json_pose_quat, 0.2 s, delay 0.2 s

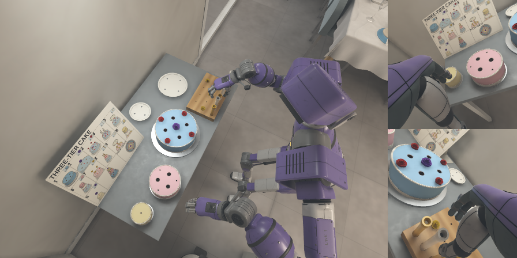R 391 -257 904, 0 0 -100, 97 26 0, 54, tips 14 12 124, 24 81 125, 6 81 126, -10 40 66. L 371 341 982, 0 0 -100, -100 0 0, 96, tips 15 12 123, 21 -106 124, 4 -106 125, -13 -107 122. Base. Camera 464 466 1901, 1 -44 -90, -98 -20 8
{"right": {"position": [0.391, -0.257, 0.904], "rotation": [0.000, -0.609, -0.793, 0.001], "gripper": 0.054, "thumb": [0.014, 0.012, 0.124], "index": [0.024, 0.081, 0.125], "middle": [0.006, 0.081, 0.126], "ring": [-0.010, 0.040, 0.066]}, "left": {"position": [0.371, 0.341, 0.982], "rotation": [0.000, -0.707, 0.707, 0.000], "gripper": 0.096, "thumb": [0.015, 0.012, 0.123], "index": [0.021, -0.106, 0.124], "middle": [0.004, -0.106, 0.125], "ring": [-0.013, -0.107, 0.122]}, "base": [0.000, 0.000, 0.000]}

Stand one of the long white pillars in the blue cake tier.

{"right": {"position": [0.391, -0.256, 0.875], "gripper": 0.022, "thumb": [0.015, 0.028, 0.124], "index": [0.024, 0.063, 0.125], "middle": [0.007, 0.063, 0.126]}}
